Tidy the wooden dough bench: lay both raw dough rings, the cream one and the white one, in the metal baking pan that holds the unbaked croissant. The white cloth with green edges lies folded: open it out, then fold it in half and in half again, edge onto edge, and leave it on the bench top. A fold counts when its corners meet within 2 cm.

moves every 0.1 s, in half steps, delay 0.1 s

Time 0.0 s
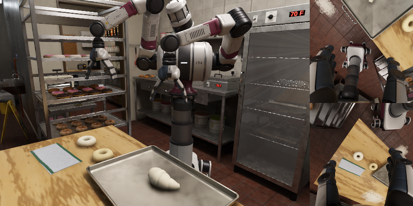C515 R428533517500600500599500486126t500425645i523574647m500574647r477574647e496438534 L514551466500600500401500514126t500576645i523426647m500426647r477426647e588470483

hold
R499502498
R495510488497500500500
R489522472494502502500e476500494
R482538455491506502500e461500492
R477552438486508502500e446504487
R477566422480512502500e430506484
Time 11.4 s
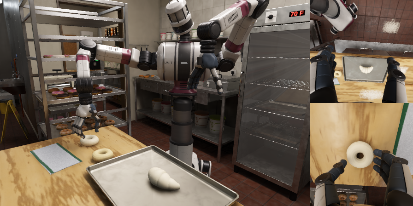C515 R416597486500600500431500427067t500454645i523538647m500538647r477538647e402498553 L552539462500600500559500420126t500576645i523426647m500426647r477426647e613448501

Rt500502500i500501500m500501500r500501500
Rt500503500i500501500m500501500r500501500
R500500500t500501500i500503500m500504500r500503500
Rt500491500i500512500m500512500r500512500
Rt500482500i500520500m500520500r500519500
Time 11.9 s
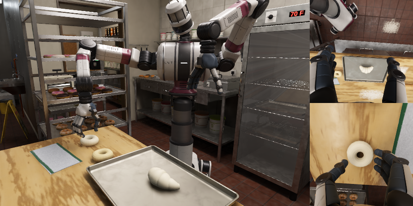C515 R416597486500600500431500427070t500455645i523543647m500543647r477543647e402498553 L552539462500600500559500420126t500576645i523426647m500426647r477426647e613448501

Rr500517500
Rt500488499
Rr500504499
hold
hold
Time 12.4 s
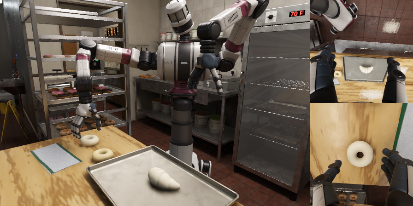C515 R416597486500600500431500427102t500440645i523559647m500559647r477559647e402498553 L552539462500600500559500420126t500576645i523426647m500426647r477426647e613448501

Rt500499500
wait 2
R501504502
R501508504
R501510504
R501510504
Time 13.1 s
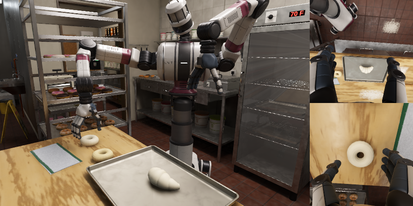C515 R416597486500600500431500427103t500438645i523559647m500559647r477560646e402498553 L552539462500600500559500420126t500576645i523426647m500426647r477426647e613448501

R503512503
R503512503
R500512503
R500512503
R500512500
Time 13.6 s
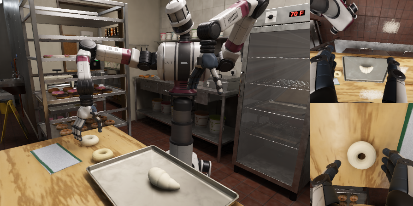C515 R416600487500600500431500427103t500438645i523559647m500559647r477560646e402499553 L552539462500600500559500420126t500576645i523426647m500426647r477426647e613448501

R500510500
R500510500
R500512500
R500512500
R500512500
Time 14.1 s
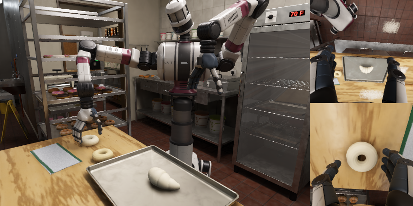C515 R416604488500600500432500427103t500438645i523559647m500559647r477560646e402500551 L552539462500600500559500420126t500576645i523426647m500426647r477426647e613448501

R500512500
R500512500
R500510500
R499510498
R500512500
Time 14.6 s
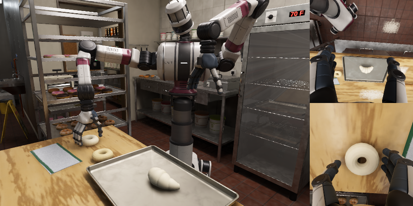C515 R416607488500600500431500427103t500438645i523559647m500559647r477560646e403500549 L552539462500600500559500420126t500576645i523426647m500426647r477426647e613448501

R500512500
R500512500
R500512500
R500512500
R500500500
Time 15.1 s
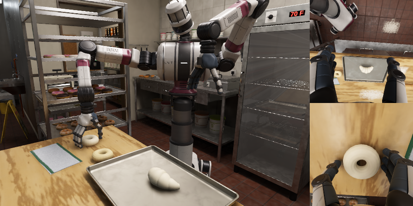C515 R416609487500600499431499427104t500438645i523560647m500560647r477560646e403501548 L552539462500600500559500420126t500576645i523426647m500426647r477426647e613448501

hold
hold
hold
hold
hold
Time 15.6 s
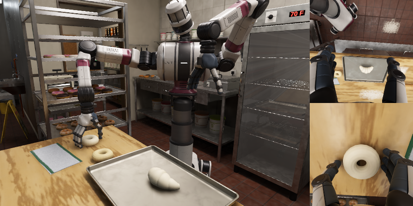C515 R416609487500600500431500427104t500438645i523560647m500560647r477560646e403501548 L552539462500600500559500420126t500576645i523426647m500426647r477426647e613448501

R500498500
R501496502t500505500i500496500m500497500r500495500
Rt500513500i500489500m500489500r500488500
R500498500i500489500m500489500r500487500
Ri500489500m500489500r500488500
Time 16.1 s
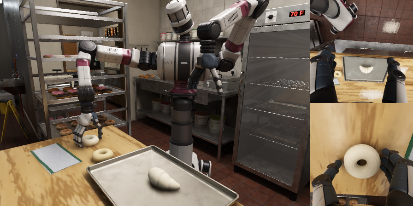C515 R416609488500600500431500427091t500445645i523553647m500554647r477552646e403500548 L552539462500600500559500420126t500576645i523426647m500426647r477426647e613448501

Rt500505500i500489500m500489500r500489500
Rt500504500i500490500m500490500r500495500
Rt500506500i500495500m500495500r500495500
Rt500509500i500497500m500495500
Rt500501500m500498500
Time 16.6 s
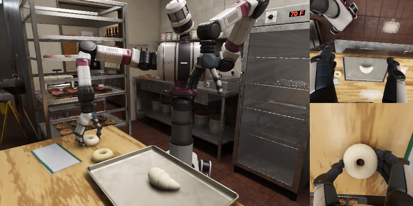C515 R416609487500600500431500427072t500452645i523541647m500542647r477541646e403500548 L552539462500600500559500420126t500576645i523426647m500426647r477426647e613448501

Rt500501500i500497500m500497500r500497500
Rt500501500i500495500m500496500r500496500
Rr500496500
R500498500
R500490500t500503500m500497499r500497500
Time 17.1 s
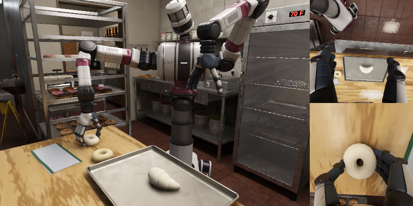C515 R416609487500600500431500427068t500454645i523537647m500539647r477537647e403500548 L552539462500600500559500420126t500576645i523426647m500426647r477426647e613448501

R500480500i500498499m500497499r500497500
R500466500t500503500
R500456500t500504500i500498500m500498500r500497500
R500458500i500498500m500498500
R500470500m500497500
